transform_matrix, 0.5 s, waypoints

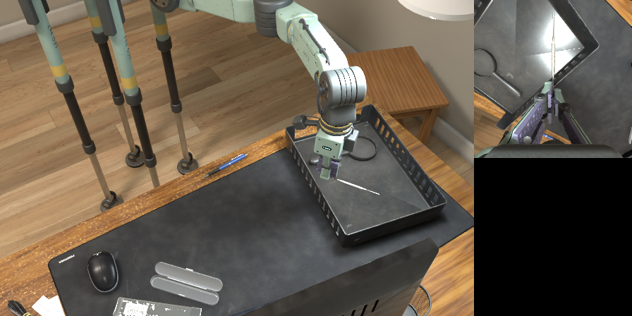R 734 -457 132, -1 0 -100, -18 -98 0, 1. Camera 736 -1153 972, -19 62 -76, 97 25 -3
matrix: 0.983 -0.181 -0.006 0.734 -0.181 -0.983 -0.002 -0.457 -0.006 0.003 -1.000 0.132; gripper: 0.001

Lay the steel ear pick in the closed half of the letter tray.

matrix: 0.980 -0.201 0.003 0.797 -0.201 -0.980 -0.002 -0.415 0.004 0.001 -1.000 0.095; gripper: 0.000
